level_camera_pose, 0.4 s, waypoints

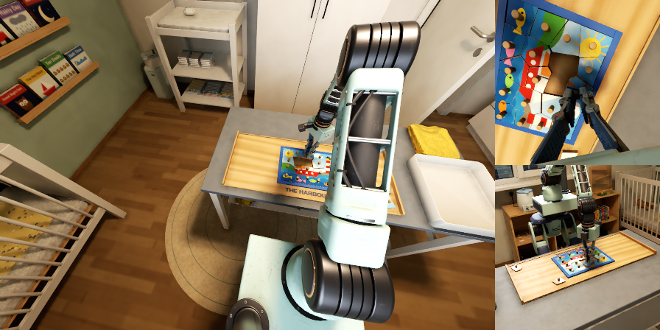R 297 675 531, 0 100 0, -41 0 91, 11. Base. Camera 726, 0 83 56, 100 0 0
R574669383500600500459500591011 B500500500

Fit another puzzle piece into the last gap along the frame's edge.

R574671383500600500458500591000
